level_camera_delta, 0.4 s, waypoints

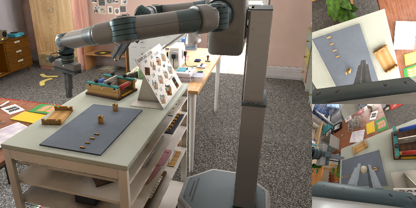R -218 390 1607, -57 80 -17, 49 50 72, 26. L -425 522 1402, -8 100 4, -87 -9 49, 0. Base. Camera 698, -1 38 92, 100 2 0

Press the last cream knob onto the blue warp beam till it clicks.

R447505665466528487475 L495504671509500516500 B500500500
